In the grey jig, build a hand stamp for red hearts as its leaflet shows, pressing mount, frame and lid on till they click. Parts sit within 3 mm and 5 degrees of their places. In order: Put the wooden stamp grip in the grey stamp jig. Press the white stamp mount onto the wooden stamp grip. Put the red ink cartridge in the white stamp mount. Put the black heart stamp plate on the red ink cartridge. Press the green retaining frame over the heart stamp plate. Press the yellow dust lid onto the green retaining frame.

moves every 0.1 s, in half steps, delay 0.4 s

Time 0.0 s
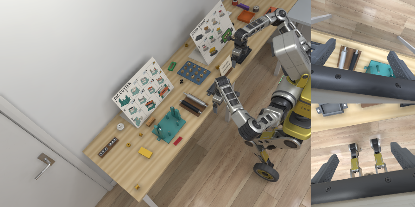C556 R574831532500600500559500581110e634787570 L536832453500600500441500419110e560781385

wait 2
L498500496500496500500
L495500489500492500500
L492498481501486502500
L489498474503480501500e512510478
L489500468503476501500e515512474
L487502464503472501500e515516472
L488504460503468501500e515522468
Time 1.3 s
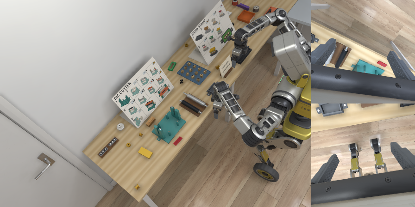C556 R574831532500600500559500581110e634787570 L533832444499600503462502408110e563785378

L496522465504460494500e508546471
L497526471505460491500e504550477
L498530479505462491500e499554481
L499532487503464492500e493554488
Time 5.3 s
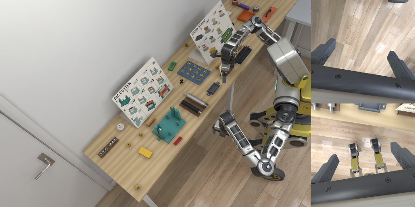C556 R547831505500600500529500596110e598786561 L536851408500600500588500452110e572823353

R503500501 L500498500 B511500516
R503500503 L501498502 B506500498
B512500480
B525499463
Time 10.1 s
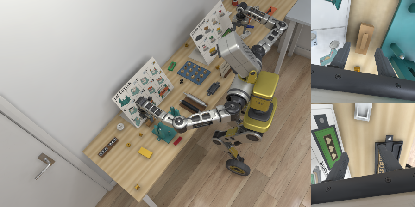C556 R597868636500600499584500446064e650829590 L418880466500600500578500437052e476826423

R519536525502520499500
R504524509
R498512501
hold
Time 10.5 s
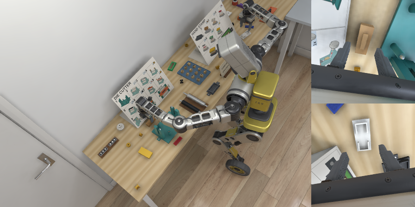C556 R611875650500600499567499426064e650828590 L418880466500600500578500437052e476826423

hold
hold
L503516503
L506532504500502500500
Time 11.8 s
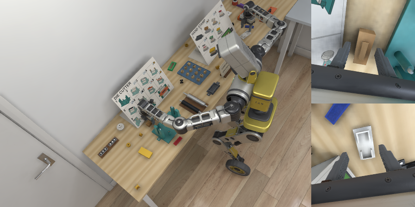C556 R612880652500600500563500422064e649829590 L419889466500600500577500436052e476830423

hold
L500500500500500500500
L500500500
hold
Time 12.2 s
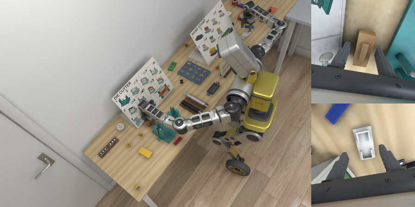C556 R612880652500600500563500422064e649829590 L419891467500600500577500436052e477831423

hold
R500530494500504500500
R499556487501506502500
R501552491
R499534498
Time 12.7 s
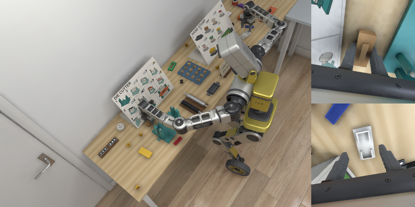C556 R612880652500600500563500422064e649829590 L419891466500600500577500436029e477831423

R498526501
R500522500
R500514500e498510501
R500508500e497508503
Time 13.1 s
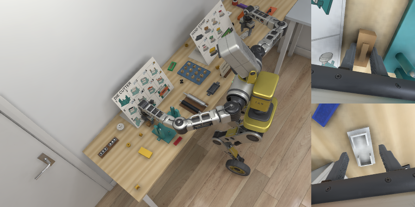C556 R612889650500600500561500421064e650829589 L419891466500600500577500436029e476831423

R500504500
hold
hold
R500500500498502501468
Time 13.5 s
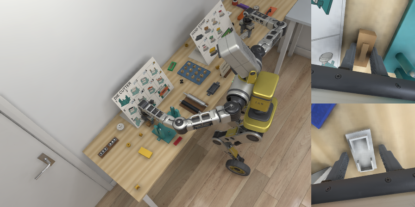C556 R612893650500600500561500421064e650830589 L419891466500600500577500436029e476831423

hold
R500500500500500500500
hold
R500500500
hold
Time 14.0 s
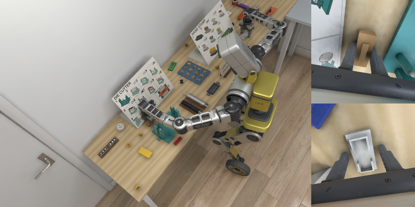C556 R612894650500600500561500421056e650830589 L419891467500600500577500436029e476831423

hold
R500484500 L500484500
R497466497 L502466504
R488438486500498500500 L514442523
R474420474500494500500 L527428545
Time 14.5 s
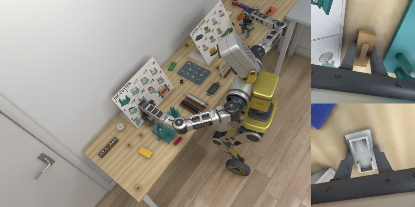C556 R612894650499600500561500421043e650830589 L419891467500600500577500436029e476831423

R458426455499494498500e503502497 L541430563
R443446439499494498500e503504497 L549444573
R433468430500494500500e498506501 L558460578
R428486424498494501500 L564472577
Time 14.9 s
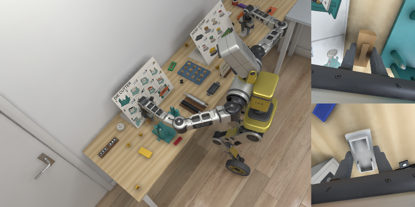C556 R610884648499600500562501421043e651829589 L421882470500600500577500436029e476828423

R427494422498494501500 L572482574
R425498423498494501500 L576490570
R425498423498494501500 L579496567
R425498423498494501500 L581502566
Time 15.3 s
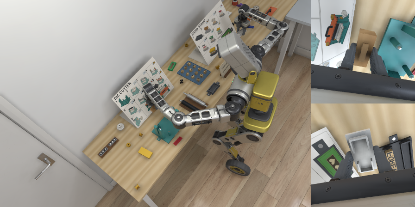C556 R597873635500600501565501424043e651830588 L432871486499600500577500436029e475823427

R426498424500494500500e465490530 L583504565
R426498424500494500500e453490534 L585504560e500498537
R425498423498494501500 L589504554
R426496424498494501500 L593502548
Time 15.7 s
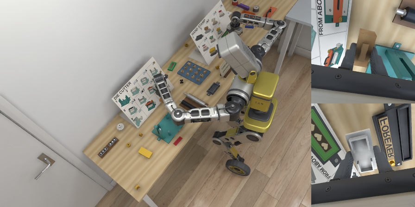C556 R583873620500600500568500427043e648828591 L447869499500600500577500436029e475822433

R428498424500494500500 L595502541
R428496424500494500500 L599500535
R428498424 L600498528
R428498426498496501500e404472524 L601496526
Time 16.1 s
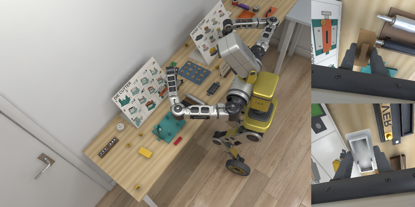C556 R567872603500600500571500430043e638825598 L466869513500600500577500436029e475822442

R434498434498494501500e412470517 L602496521
R448496446501494502500 L603498518
R470498469501496502500 L604502516
L604506511
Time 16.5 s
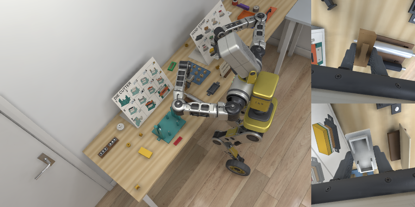C556 R549872584501600500574500433043e620820606 L490869521500600500577500436029e477823450

R500500500 L604518507
L597528504
L577540503
L555548501
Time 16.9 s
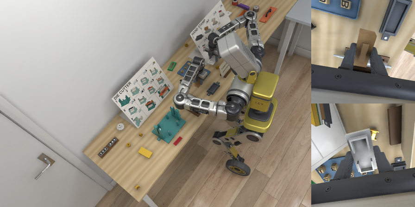C556 R540871575500600500577500436043e604815608 L513869525500600500577500436029e479823460

L529540501
L509526501
L500512500
hold
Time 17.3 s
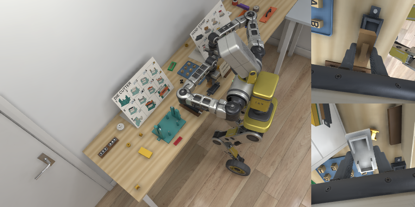C556 R540871575500600500577500436043e604815608 L532877526500600499577500436029e484826471

hold
L499514498
L501528497502502499500
L501530497
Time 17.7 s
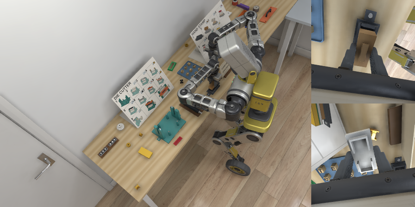C556 R540871575500600500577500436043e604815608 L534882526500600500577500436029e485829473

L499524498
L500518500
L500512500
L500506500
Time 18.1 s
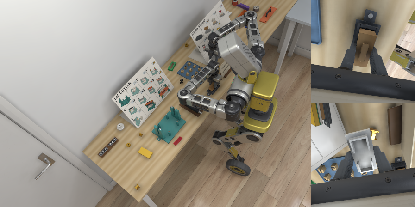C556 R540871575500600500577500436043e604815608 L534885526501600500577500436029e485831472

hold
hold
L500502500500500500512
hold
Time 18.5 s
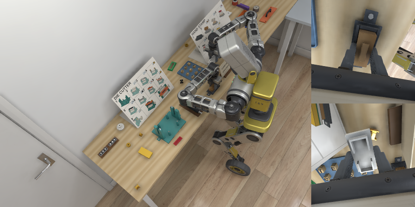C556 R540871575500600500577500436043e604815608 L534889525500600500577500436029e485833472

hold
hold
hold
hold
L500474500
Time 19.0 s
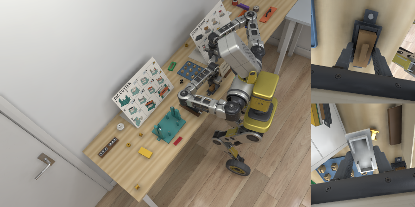C556 R540871575500600500577500436043e604815608 L534889525500600500577500436041e486833472

R497500497 L498448496500500500503
R486500477 L487426479
R476502456 L475414460
R463502435 L465412447
R457502422500502500500 L460422439
R467504414 L455436428500502500500e472456416
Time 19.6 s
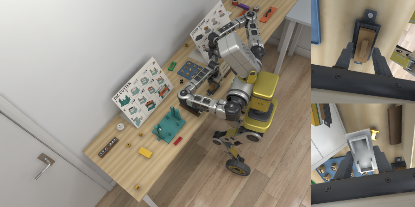C556 R540871575500600500577500436043e604815608 L534884525500600500577500436044e485830472

R480506409498500501500 L450452419e476452400
R493504408 L447466414e483468390
R503504408 L444478411
R512508409e427486465 L441484409
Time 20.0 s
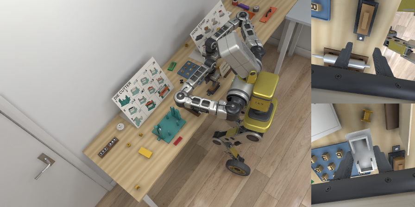C556 R532872562500600501576500436043e588813607 L527865515500600501577500436044e480821461

R516514413 L439488410498502501500
R518528432 L438494411
R516540455 L436500412
R510538477 L436506412
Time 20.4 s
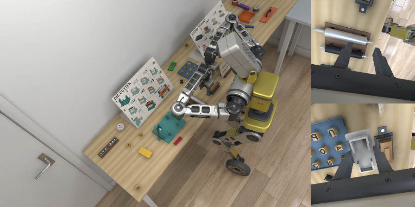C556 R530873542500600500576500436043e571810601 L516857496500600501576501435044e476814437

R503524492 L438512411
R500512500 L441520409
L446526410498502501500
L451540412
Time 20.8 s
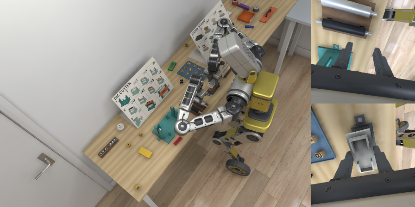C556 R534879527500600500577500436043e557811594 L502855477500600501575501434044e480818410

L454550419
L459554432
L466548449
L482528473
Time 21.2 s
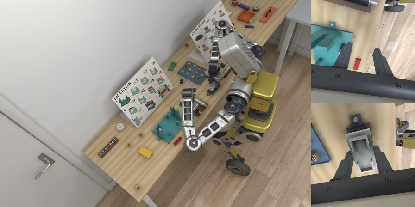C556 R534882525500600499577500436043e556813593 L489859457500600501575500434044e493822387

L494508492
hold
hold
hold
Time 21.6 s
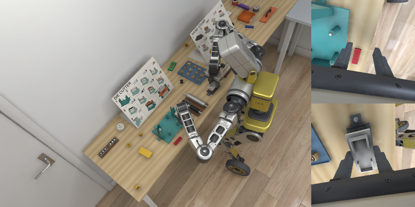C556 R534882526500600499577500436043e556813593 L480870442500600500575500434044e506823375

R498502501
R498506501
R498510501501500497500
R500512500
R500510500
R500508500
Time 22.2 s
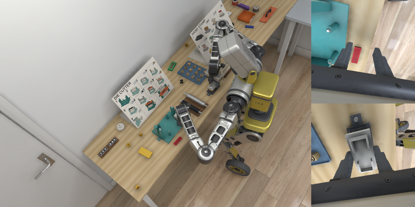C556 R534882526500600500577500436043e556813593 L480872441500600500575500434044e507823374

hold
hold
R500514500
R500522500
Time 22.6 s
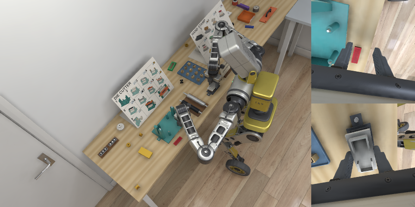C556 R534884526501600500577499436043e555814593 L480871441500600500575500434044e507823374

R502532499
R503538501 L498502501
R502538499
R502538499499500498500
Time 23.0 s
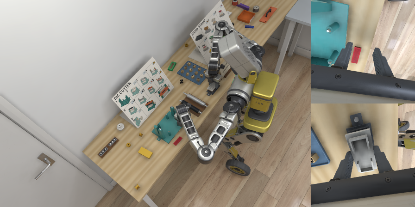C556 R534884526500600500577500436043e556815593 L480871441500600500575500434044e507823374

hold
hold
R500518500
R500504500499500498512
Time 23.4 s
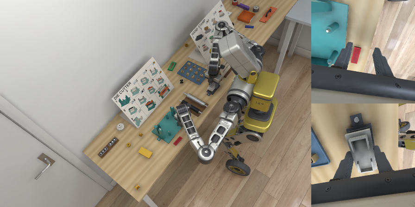C556 R534885526499600501577501436043e555815593 L480872441500600500575500434044e507823374

R502500499
hold
hold
R500500500
hold
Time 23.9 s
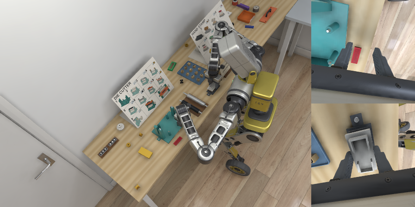C556 R534885526500600500577500436043e555815593 L480872441500600500575500434044e507824374

hold
hold
R500476500 L470506474500502500500
R498450505500504500489e512466504 L441514446500504500500
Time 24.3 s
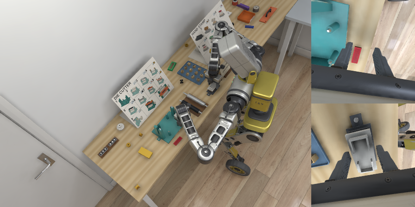C556 R534885526500600500577500436055e555815593 L480871441500600500575500434044e507823374

R489438531500516500500e535462516 L433526437500504500500
R481440560500530500500e559470532 L441534446500504500500
R479448580500536500500e572482538 L466534469
R483458589500538500500e578490537 L488528487
R489464595500538500500e578496531 L499516498
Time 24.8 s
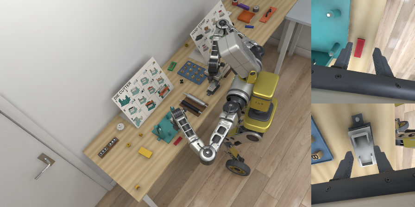C556 R534878527500600500575500434044e557812593 L472874433500600500574500432044e509823372

R498464596500538500500e578498526
R508462594500538500500 L501502502
R518460592502536499500
R529462587502536499500
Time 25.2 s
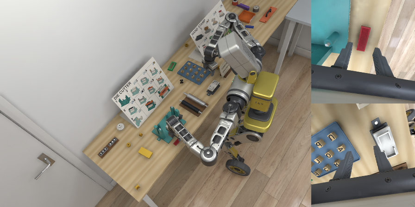C556 R530867545500600500554500416044e571807601 L465880427500600500573500431044e511823371

R539462584500538500500
R550462579500538500500
R558462573502536499500
R565464569502536499500
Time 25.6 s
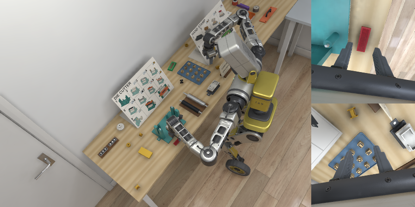C556 R532858565500600500529500404044e589807606 L465881428500600500573500431044e511823371

R569466563502538499500
R566470551501538497500
R556476537499534498500
R532488521500522500500
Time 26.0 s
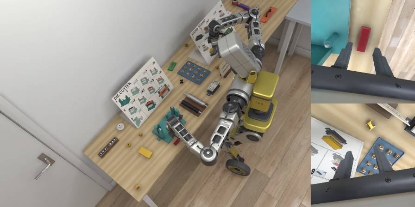C556 R543850582500600500501500400044e607810607 L465881428500600500573500431044e511823371

hold
R500500500
hold
L500506500
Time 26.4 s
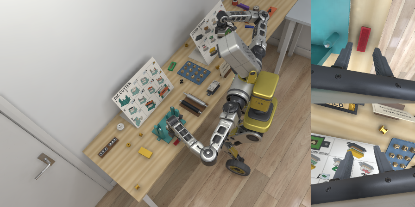C556 R557844592500600499474499403044e622815605 L465881428500600500573500431044e511823371

L500538500
L499568498
L499558498
L500534500
